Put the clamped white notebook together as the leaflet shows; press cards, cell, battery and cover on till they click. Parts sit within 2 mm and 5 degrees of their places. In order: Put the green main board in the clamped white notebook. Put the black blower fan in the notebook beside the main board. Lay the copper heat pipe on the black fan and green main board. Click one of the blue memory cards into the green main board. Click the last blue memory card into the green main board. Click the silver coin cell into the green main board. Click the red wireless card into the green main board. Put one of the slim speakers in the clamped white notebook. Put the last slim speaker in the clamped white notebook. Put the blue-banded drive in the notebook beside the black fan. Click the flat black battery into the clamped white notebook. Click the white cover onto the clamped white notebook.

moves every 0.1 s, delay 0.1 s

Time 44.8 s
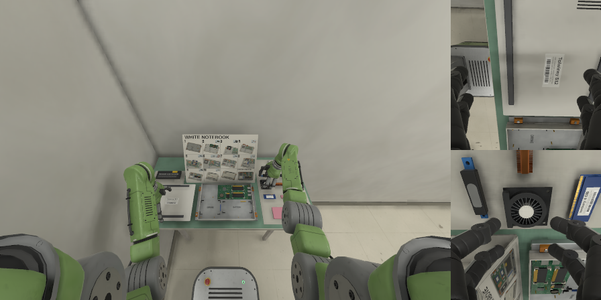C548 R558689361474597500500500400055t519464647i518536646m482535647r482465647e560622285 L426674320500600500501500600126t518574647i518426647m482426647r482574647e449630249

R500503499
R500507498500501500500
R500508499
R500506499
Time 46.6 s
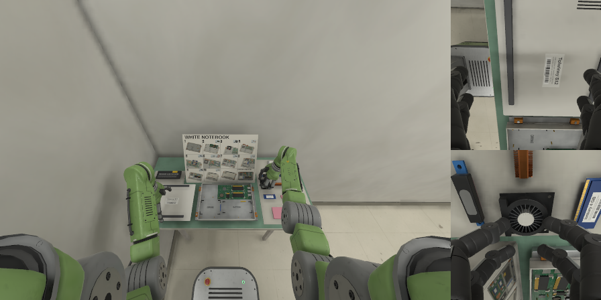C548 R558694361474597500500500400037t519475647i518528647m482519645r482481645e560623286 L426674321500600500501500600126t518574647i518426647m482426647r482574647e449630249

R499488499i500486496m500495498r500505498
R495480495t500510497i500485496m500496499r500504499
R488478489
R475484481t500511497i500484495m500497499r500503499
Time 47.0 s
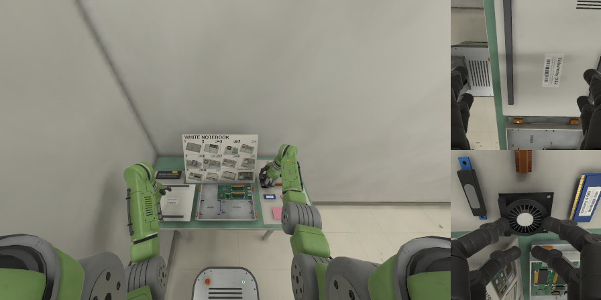C548 R556688359474597500499500400037t519474646i518527646m482513643r482487643e558623282 L426674320500600500501500600126t518574647i518426647m482426647r482574647e449630248

R461494476500500500500t500513496i500480494m500495498r500505498
R453499478t500514496i500479493m500495498r500505498
R450500483t500515495i500478492m500495498r500505498
R449500489t500516495i500476492m500496499r500504499
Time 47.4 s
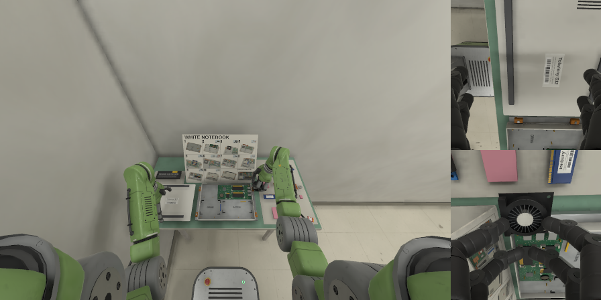C548 R539685351475597501499501400037t519474646i518527646m482508641r482492641e551627273 L426674321500600500501500600126t518574647i518426647m482426647r482574647e449630249

R448500493t500514495i500480493m500501500r500500501e484501496
R448500495t500516495i500477492m500498499r500502499e484499500
R448499496t500518493i500474490m500495497r500505497e483498503
R447499496t500520493i500471489m500493497r500507496
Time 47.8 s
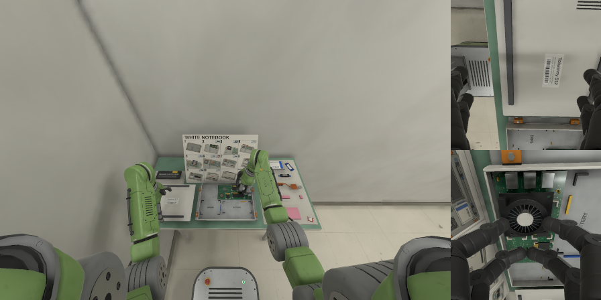C548 R517686348475597500499500400037t519474646i518527646m482507641r482493641e544627272 L426674320500600500501500600126t518574647i518426647m482426647r482574647e449630249

R447498497i500470488m500492496r500507496
R449499497t500521492i500469487r500508496
R449499497t500522492i500468487m500491496r500509496
R453499497
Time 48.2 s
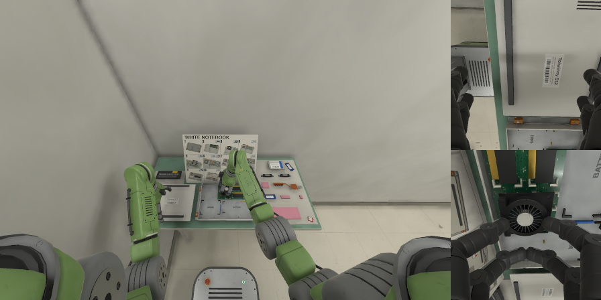C548 R494685348475597500499500400037t519474646i518527646m482506640r482494640e536626276 L426674320500600500501500600126t518574647i518426647m482426647r482574647e449630249

R458500497
R468502497
R477504498
R487505499
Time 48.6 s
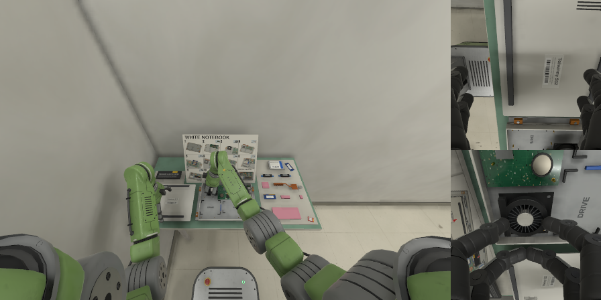C548 R477686347475597500499500400037t519474646i518527647m482506640r482494640e529624279 L426674320500600500501500600126t518574647i518426647m482426647r482574647e449630249

R496506498t500520492i500470488m500494497r500506497
R500505499t500514496i500479493m500502501r500498501
R501502499t500510497i500485496m500508503r500493503
Rm500507503
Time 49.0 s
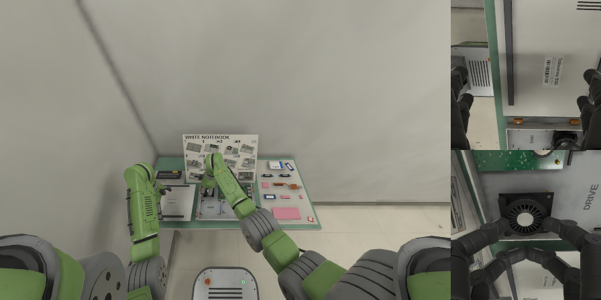C548 R474689347474597500499500400037t519474646i518527647m482507641r482493641e528625279 L426674320500600500501500600126t518574647i518426647m482426647r482574647e449630249

hold
hold
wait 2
R502499499
hold
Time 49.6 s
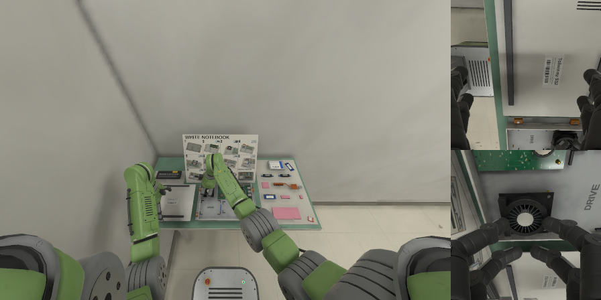C548 R475689347474597500499500400037t519474646i518527647m482513643r482487643e528625279 L426674320500600500501500600126t518574647i518426647m482426647r482574647e449630249

hold
hold
R501501499
R500503498501500499500
R500504498
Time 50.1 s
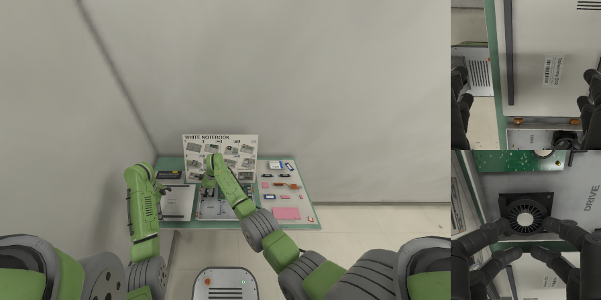C548 R475689347474597500499500400037t519474646i518527647m482513643r482487643e528625279 L426674320500600500501500600126t518574647i518426647m482426647r482574647e449630249

R501504498
R501504498
R501504499
R501503499
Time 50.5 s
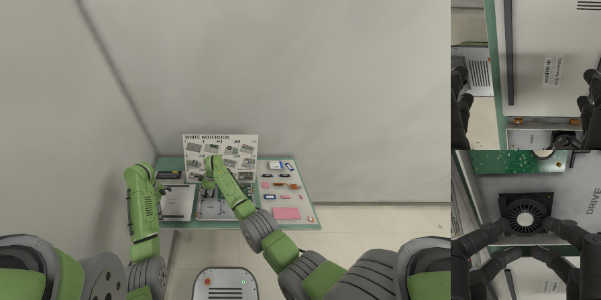C548 R475692346475597501499501400037t519474646i518527647m482513643r482487643e528626278 L426674320500600500501500600126t518574647i518426647m482426647r482574647e449630249

R501502499
hold
Rt500511497i500483495m500498499r500502499
Rt500513496i500480494m500495498r500505498
Rt500516495i500477492m500492496r500508496
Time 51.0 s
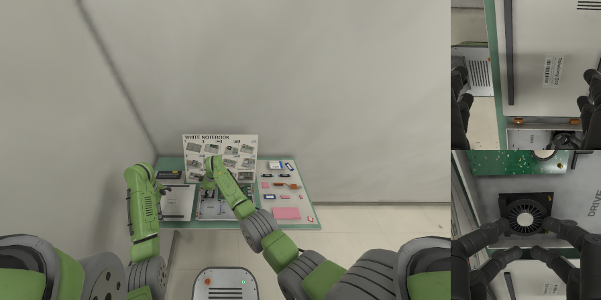C548 R475692346475597501499501400037t519474646i518527646m482512643r482488643e528626279 L426674320500600500501500600126t518574647i518426647m482426647r482574647e449630249

Ri500476491m500492496r500508496
R501500499t500511496i500482494m500501500r500499500
Rt500502499i500495498m500515505r500484505
R501499499t500495500i500504500m500524506r500476506
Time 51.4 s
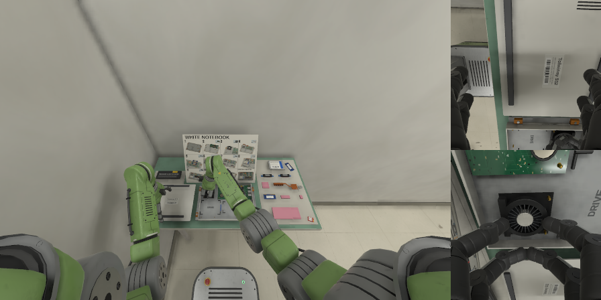C548 R475692346475597501499501400037t519474646i518527646m482508641r482492640e528626279 L426674320500600500501500600126t518574647i518426647m482426647r482574647e449630249

R501497499t500494500i500506500m500521505r500479505
R501493500t500494501i500507501m500513502r500487502
R503488500500501500500i500503501
R513486500500504500500t500499500
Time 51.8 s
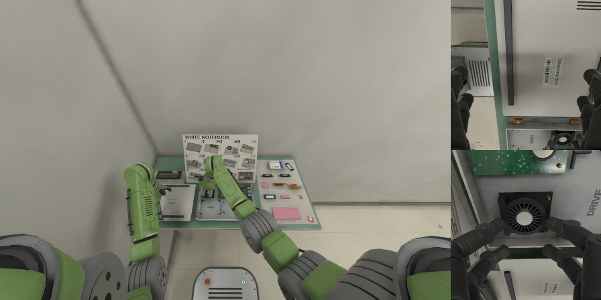C548 R475690346475597501499501400048t519468647i518532646m482531646r482469646e528625278 L426674320500600500501500600126t518574647i518426647m482426647r482574647e449630249

R525487501500508500500t500501500
R539491504500514500500
R550496506500517500500
R555499506500519500500
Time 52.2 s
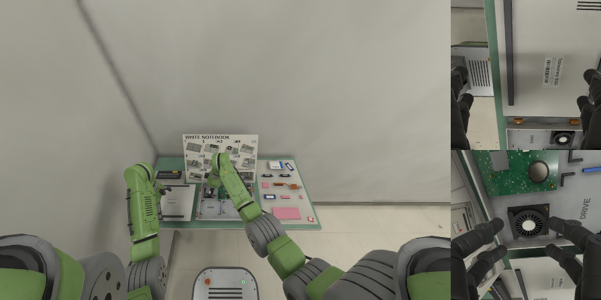C548 R488686348475597505483501401048t519468647i518532647m482532646r482468646e536628274 L426674320500600500501500600126t518574647i518426647m482426647r482574647e449630249

R555500506500519500500
R555500506500519500500
R554500506500519500500
R554500506500519500500
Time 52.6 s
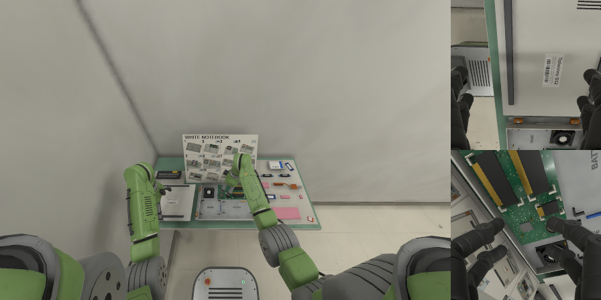C548 R511686351477597512456501410048t519468647i518532647m482532646r482468646e544631268 L426674320500600500501500600126t518574647i518426647m482426647r482574647e449630249

R554500506500519499500
R555500506500520499500
R555499506500520500500
R554499506500519500500
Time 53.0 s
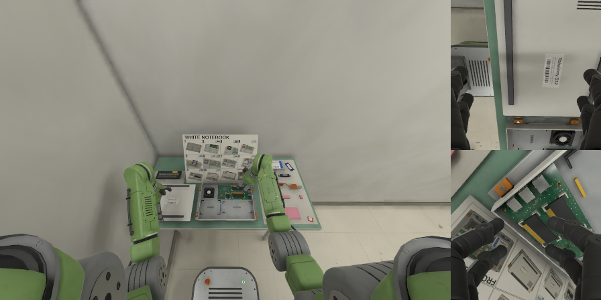C548 R535686354481597518432500427048t519468647i518532647m482532646r482468646e551632266 L426674321500600500501500600126t518574647i518426647m482426647r482574647e449630249

R554500506500519499500
R554500507500519499500
R554499507500519499500e513496506
R554499506500519499500e514495507
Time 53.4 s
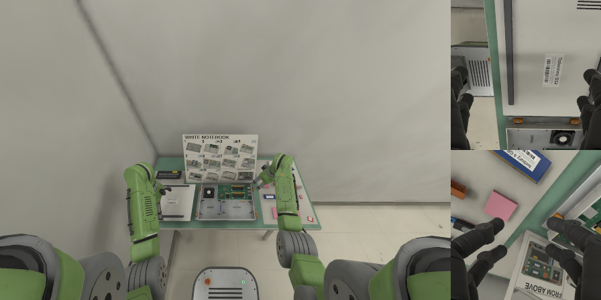C548 R559686358487597522414500449048t519468647i518532647m482532646r482468646e556632268 L426674320500600500501500600126t518574647i518426647m482426647r482574647e449630249

R554499506500519500500e515496509
R554499506500520500500e516496511
R552499506500519499500e516494512
R549499506501518499500
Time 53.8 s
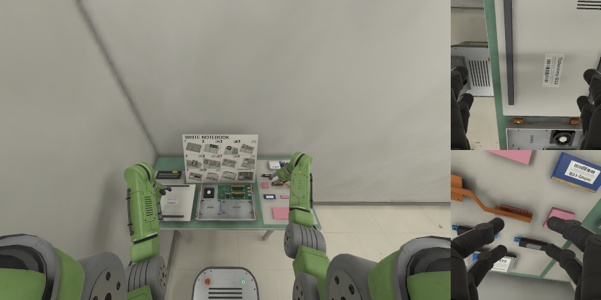C548 R583686360493597525403499476048t519468647i518532647m482532646r482468646e563630272 L426674321500600500501500600126t518574647i518426647m482426647r482574647e449630249

R544499505501516499500
R536502504500513499500
R528504503500510500500
R516506501500506500500
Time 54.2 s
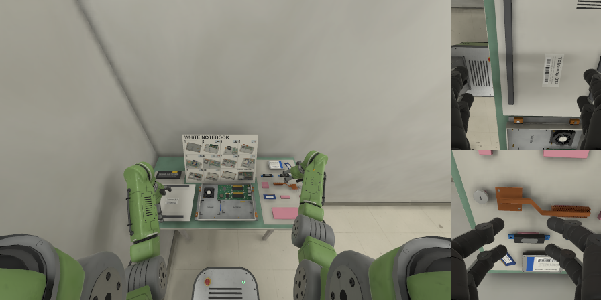C548 R600687363499597526400500498048t519468647i518532647m482532646r482468646e569627277 L426674320500600500501500600126t518574647i518426647m482426647r482574647e448630249

R506506500
R500505499
hold
R500500499
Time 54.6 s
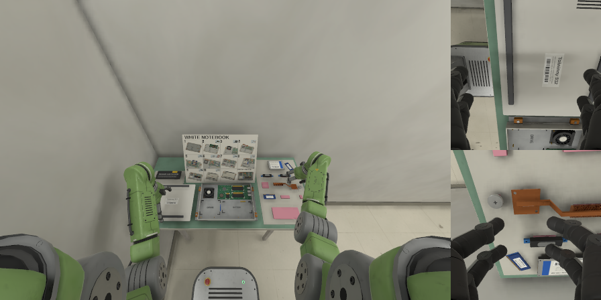C548 R604690363500597526400500502048t519468647i518532647m482532646r482468646e570628277 L426674320500600500501500600126t518574647i518426647m482426647r482574647e448630249

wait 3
R499499499
hold
R497499499
hold
